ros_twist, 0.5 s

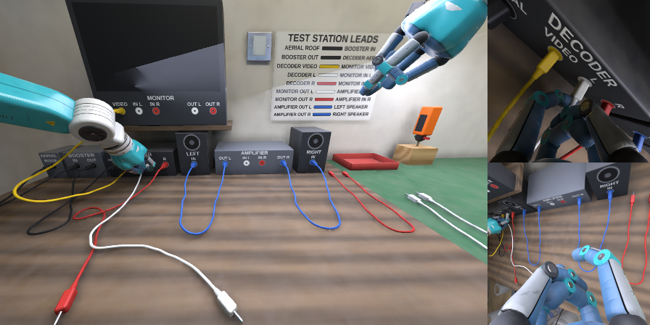R 493 -227 1083, 47 45 -76, -55 -52 -65, 0, tips 0 18 96, 15 0 123, 0 -16 68, -15 0 123. L 646 313 859, 64 4 -77, 77 3 64, 0, tips 0 -17 96, 3 0 118, 0 16 68, -4 0 118. Base. Head 0 20. Camera 171 0 1059, 94 0 -35, 0 -100 0

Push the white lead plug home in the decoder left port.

right_twist: {linear: {x: 0.000, y: 0.000, z: 0.000}, angular: {x: 0.00, y: 0.00, z: 0.00}}
right_gripper: {position: 0.000}
right_thumb: {thumb_x: 0.000, thumb_y: 0.000, thumb_z: 0.000}
right_index: {index_x: 0.000, index_y: 0.000, index_z: 0.000}
right_middle: {middle_x: 0.000, middle_y: 0.000, middle_z: 0.000}
right_ring: {ring_x: 0.000, ring_y: 0.000, ring_z: 0.000}
left_twist: {linear: {x: 0.000, y: 0.000, z: 0.000}, angular: {x: 0.00, y: 0.00, z: 0.00}}
left_gripper: {position: 0.000}
left_thumb: {thumb_x: 0.000, thumb_y: 0.000, thumb_z: 0.000}
left_index: {index_x: 0.065, index_y: 0.000, index_z: 0.032}
left_middle: {middle_x: 0.000, middle_y: 0.000, middle_z: 0.000}
left_ring: {ring_x: -0.066, ring_y: 0.000, ring_z: 0.033}
cmd_vel: {linear: {x: 0.000, y: 0.000}, angular: {z: 0.000}}
head: {pan: 0.00, tilt: 0.00}
